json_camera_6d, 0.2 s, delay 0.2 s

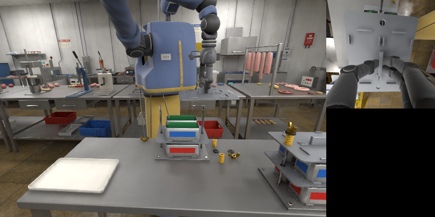R 199 -97 761, 3 93 36, 6 -36 93, 4, tips 0 -14 175, 15 13 177, -15 13 177. Base. Camera 485, -2 -95 -31
{"arm": {"position": [0.199, -0.097, 0.761], "rotation": [-0.998, 0.004, 0.068, 0.062, -0.363, 0.930], "gripper": 0.004, "thumb": [0.000, -0.014, 0.175], "index": [0.015, 0.013, 0.177], "middle": [-0.015, 0.013, 0.177]}, "base": [0.000, 0.000, 0.000]}

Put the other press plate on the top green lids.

{"arm": {"position": [0.104, -0.078, 0.773], "rotation": [-0.997, -0.010, 0.072, 0.071, -0.365, 0.928], "gripper": 0.000, "thumb": [0.000, 0.006, 0.165], "index": [0.015, -0.004, 0.170], "middle": [-0.015, -0.003, 0.170]}, "base": [0.000, 0.000, 0.000]}
